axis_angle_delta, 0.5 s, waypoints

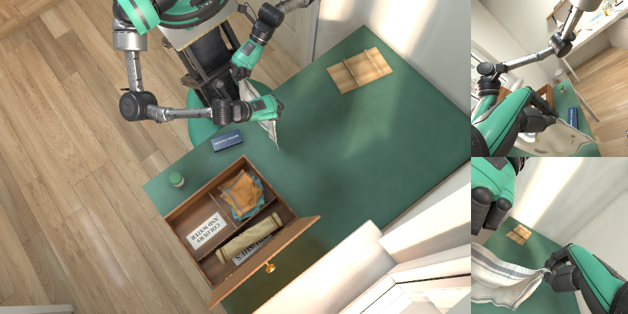R 504 -43 1075, 8 25 -96, 24 93 26, 0, tips 15 46 122, 24 55 124, 6 52 123, -10 43 56, -22 41 51. L 326 -42 1075, 5 -25 -97, -17 95 -26, 0, tips 15 -44 125, 26 -49 125, 8 -51 127, -10 -43 56, -22 -42 51. Base. Camera 960 -348 2203, -34 11 -93, 58 81 -12

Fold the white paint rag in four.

right position: 0.4 -0.5 -0.3; thumb: 0.2 1.2 -0.5; index: -0.2 -0.7 -0.3; middle: -0.1 -0.4 -0.2; ring: 0.0 0.0 0.0; little: 0.1 0.0 0.0
left position: -0.2 -0.7 -0.4; thumb: 0.2 -2.1 -0.8; index: -0.6 1.1 -0.4; middle: -0.3 1.3 -0.7; ring: 0.0 0.0 0.0; little: 0.0 0.0 0.0
